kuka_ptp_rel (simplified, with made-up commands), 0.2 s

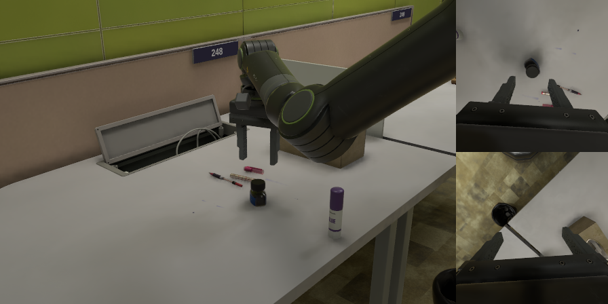R joints 61 -20 58 -3 -116 28, 602 55 1053, 0 0 -100, 0 100 0, 110. L joints 23 45 76 43 -102 -39, 512 511 930, 0 0 -100, 57 82 0, 60. Torso joints 811. Camera -419 686 1316, 92 -11 -37, -13 -99 -3

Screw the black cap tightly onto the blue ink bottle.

L: PTP_REL {A1 -0.02, A2 0.18, A3 0.39, A4 0.23, A5 -0.29, A6 0.23}
